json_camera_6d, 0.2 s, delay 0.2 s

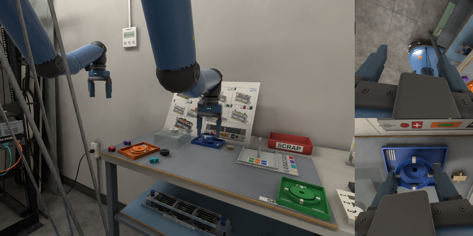R 128 64 759, -3 98 20, 94 10 -32, 66. L -393 -116 937, -3 98 20, 94 9 -32, 94. Base. Camera 261, 3 -98 -20
{"right": {"position": [0.128, 0.064, 0.759], "rotation": [0.335, -0.180, 0.925, 0.942, 0.096, -0.322], "gripper": 0.066}, "left": {"position": [-0.393, -0.116, 0.937], "rotation": [0.334, -0.177, 0.926, 0.942, 0.094, -0.322], "gripper": 0.094}, "base": [0.000, 0.000, 0.000]}

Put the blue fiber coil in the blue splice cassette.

{"right": {"position": [0.129, 0.071, 0.760], "rotation": [0.334, -0.182, 0.925, 0.942, 0.092, -0.322], "gripper": 0.064}, "left": {"position": [-0.393, -0.116, 0.937], "rotation": [0.334, -0.177, 0.926, 0.942, 0.093, -0.322], "gripper": 0.094}, "base": [0.000, 0.000, 0.000]}
